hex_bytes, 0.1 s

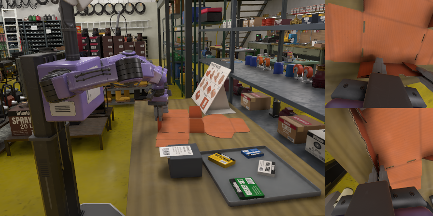R -32 420 1250, 0 100 1, 97 0 -24, 9. L 5 427 1395, 12 97 -21, -12 -20 -97, 0. Base. Camera 486, -1 28 96, 100 3 0

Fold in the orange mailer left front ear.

800800800800800800F4C8877BC76E83E7D68A5FFF800800800
